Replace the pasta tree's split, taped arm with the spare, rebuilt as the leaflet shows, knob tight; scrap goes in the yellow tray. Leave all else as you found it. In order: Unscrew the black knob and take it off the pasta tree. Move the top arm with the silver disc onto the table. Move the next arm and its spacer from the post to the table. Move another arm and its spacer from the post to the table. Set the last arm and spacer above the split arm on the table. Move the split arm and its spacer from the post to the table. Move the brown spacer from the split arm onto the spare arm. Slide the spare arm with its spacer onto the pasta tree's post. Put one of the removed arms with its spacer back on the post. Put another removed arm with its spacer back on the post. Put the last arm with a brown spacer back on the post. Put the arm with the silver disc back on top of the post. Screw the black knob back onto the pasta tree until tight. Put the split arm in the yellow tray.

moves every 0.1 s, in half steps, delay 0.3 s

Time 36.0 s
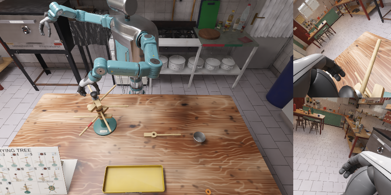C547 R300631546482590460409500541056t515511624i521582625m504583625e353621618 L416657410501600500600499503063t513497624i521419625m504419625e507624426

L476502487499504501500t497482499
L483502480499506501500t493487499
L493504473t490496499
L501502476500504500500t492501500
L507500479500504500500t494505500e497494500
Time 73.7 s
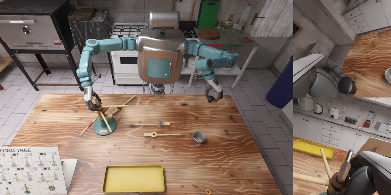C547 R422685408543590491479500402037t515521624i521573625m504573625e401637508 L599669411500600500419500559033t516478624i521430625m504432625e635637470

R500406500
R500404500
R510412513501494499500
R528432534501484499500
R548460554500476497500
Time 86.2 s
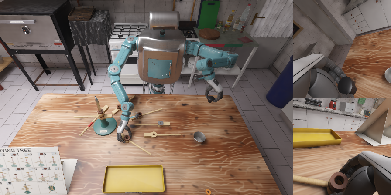C547 R465738379531589466426500433040t515517625i521573626m504571625e441667473 L599669411500600500419500559032t515478624i521430625m504432625e635637469

R469444542500506500500t500495500e436454521
R473432549503512500500t500498500i500504500m500504500
R487418549503518500500
R500410548503524500500
R504408550503528500500
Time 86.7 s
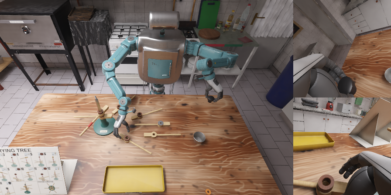C547 R460729386530589465424500436056t515511624i521582625m504582625e431661477 L599669411500600500419500559032t515478624i521430625m504432625e635637469

R501408549503530500500
R490414552501532501500
R473424555501534501500
R455438557503536500500
R438452557503536500500
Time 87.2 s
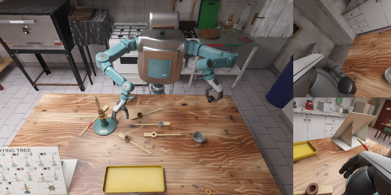C547 R459705399521589459410501456056t515511624i521583625m504582625e422649481 L599669411500600500419500559032t515478624i521430625m504432625e635637469

R425466555503534500500
R417476552503534500500
R412486548503532500500
R415494545503530500500 Lt503479495
R428496535501524501500e475494534
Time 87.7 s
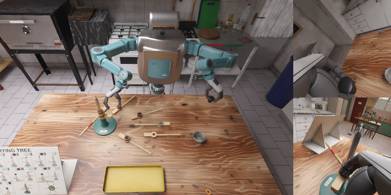C547 R443691414507589456401501486056t515511624i521583625m504582625e414642488 L599669411500600500419500559032t515478624i521430625m504432625e635637469

R449498525501516501500
R473500513501508501500
hold
hold
hold
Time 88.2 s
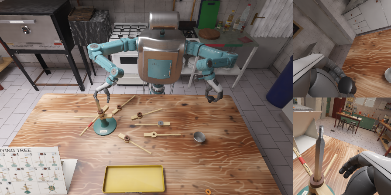C547 R424690423497590456400500507056t515511624i521583625m504582625e406641498 L599669411500600500419500559032t516478624i521429625m504432625e635638469

R499514484
R497528466
R496536453
R496538450
R494536455
R496532462
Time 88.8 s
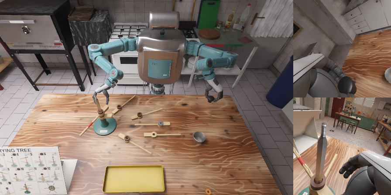C547 R423692420497590456400500508056t515511624i521583625m504582625e407642496 L599669411500600500419500559032t516478624i521429625m504432625e635638469

R496522473
R497512483
R500506492
hold
hold
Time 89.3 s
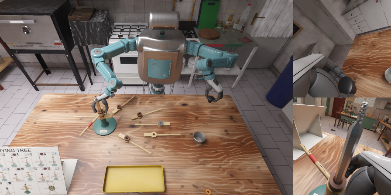C547 R422701409497590457400500508056t515511624i521583625m504582625e413646489 L599669411500600500419500559032t516478624i521429625m504432625e635638469

hold
Rt500506500i500495500m500495500
hold
Ri500495500
Rt500504500i500495500m500496500
Rt500504500i500495500m500496500
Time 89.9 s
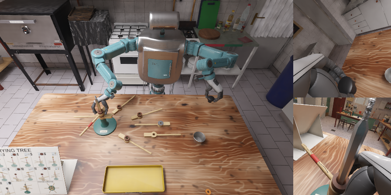C547 R422702408497590456400500508049t515515624i521579625m504579625e414646489 L599669411500600500419500559032t516478624i521429625m504432625e635638469

Ri500495500m500496500
Rt500504500i500495500m500496500
Rt500499500i500495500m500496500
Rt500501500i500499500m500501500
Rt500507499i500497499m500499500
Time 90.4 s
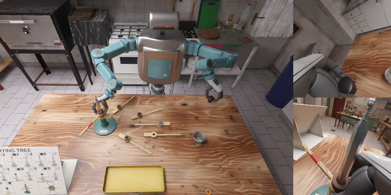C547 R422702408497590456400500508039t515519625i521573625m504573625e414646489 L599669411500600500419500559032t516478624i521429625m504432625e635638469

Rt501515497i500495498m500498499
Rt501518497i500491498m500495499
R500486500t501516497
R500458500i499490498m500494499
R499430501
R499416501
R500412500
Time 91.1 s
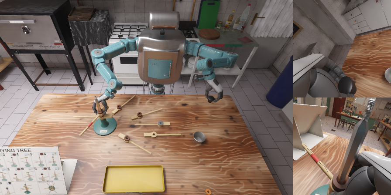C547 R422700408497590457400500508036t515521624i522571625m504573625e413645489 L599669411500600500419500559032t516478624i521429625m504432625e635638469

R500410500
R500410500
R500412500
R500412500
R500412500
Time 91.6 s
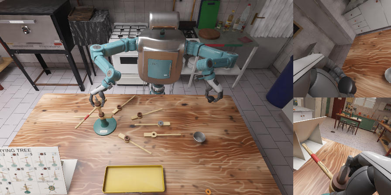C547 R422680408497590456400500508036t515520624i521571625m504572625e413637490 L599669411500600500419500559032t516478624i521429625m504432625e635638469

R496408507500502500500e513452504
R489404520500506500500e508452511
R480438537499512501500e493466524
R472506551499516501500e477482534
R466564557500518500500e465504541
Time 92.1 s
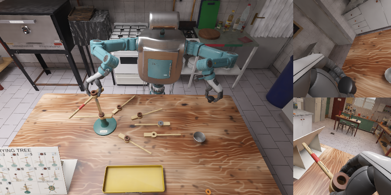C547 R422656408497590457400500508036t515521624i521571625m504572625e416627491 L599669411500600500419500559032t516478624i521429625m504432625e635638469

R469592551500518500500e465526533 Lt501480495i499514497
R475598545500518500500
R477600542500516500500
R477600542500516500500
R476602541501516501500
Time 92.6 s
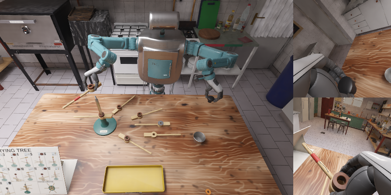C547 R414659421490589457402500522036t515521624i521571625m504572625e410624499 L599669411500600500419500559032t516478624i521429625m504432625e635638469

R477602540501514501500
R479600541500514500500
R479600541500516500500
R477600540500516500500e493532507
R477602540500514500500
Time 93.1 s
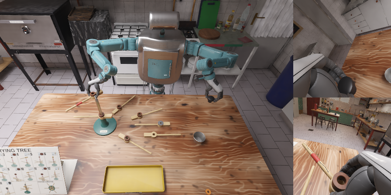C547 R408686432483589458407499536036t515521624i521571625m504572625e403636504 L599669411500600500419500559033t515478624i521429625m504432625e635638469

R477600540500514500500
R479600538500514500500
R482598535500514500500
R486590528500510500500
R493574516
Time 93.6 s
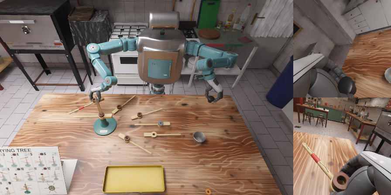C547 R402714443477589461413499549036t515521624i521571625m504572625e401646506 L599669411500600500419500559033t515478624i521429625m504432625e635638469

R497554506500502500500
R499532501
R500514500t499515497
hold
R500500500
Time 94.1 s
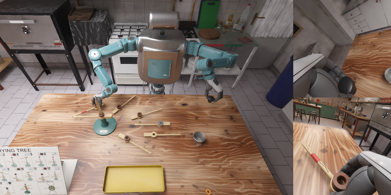C547 R398736449474589463417499555036t515521624i521571625m504572625e403655504 L599669411500600500419500559033t515478624i521429625m504432625e635638469

hold
hold
Rt500508499i500495499m500497499
R500502500500498500500t501500500i500499500m500499500
Rt500499500i500501500m500501500
Rt500499500i500502500m500502500
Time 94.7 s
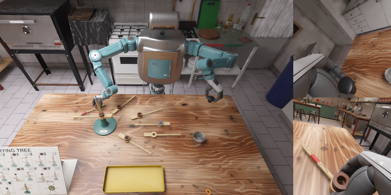C547 R398737449474589463417499555036t514521624i521571625m504572625e403656504 L599669411500600500419500559033t515478624i521429625m504432625e635638469

Rt500499500i500503500m500503500
R500500500501500499500t500498500i500503500m500504500
R499496499510502493500t500494499i500506500m500508500
R497490497520502486500t500495500m500509501
R497488497525500483500t501497500i500504500m500505500
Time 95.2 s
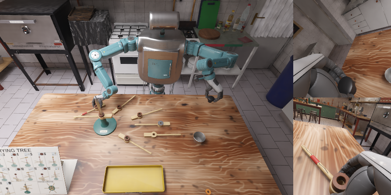C547 R398738449474589463416499555040t514518625i521573625m504573625e403656504 L599669411500600500419500559033t515478624i521429625m504432625e635638469

R497488497528500480500i500502500m500501500
R497488497528500480500
R497488497528500480500m500499500
R499488496525500480500
R500490497521500484500
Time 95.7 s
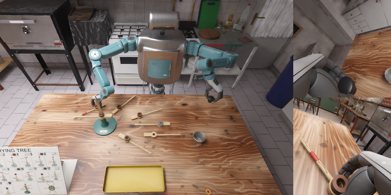C547 R398736449485597480417499555053t515513624i521579625m504582625e404654502 L599669411500600500419500559033t515478624i521429625m504432625e635638469

R500496500513500490500
R500498500
hold
hold
Rt500505500i500495500m500495500
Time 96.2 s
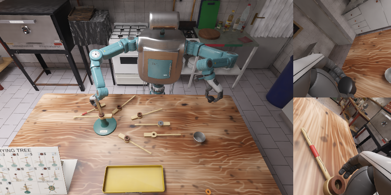C547 R398733449500600500417500555052t515513624i521580625m504581625e406653499 L599669411500600500419500559033t515478624i521429625m504432625e635638469

hold
Rt500505500m500495500
Rt500504500i500495500m500495500
Rt500504500m500495500
Rt500504500i500496500m500495500
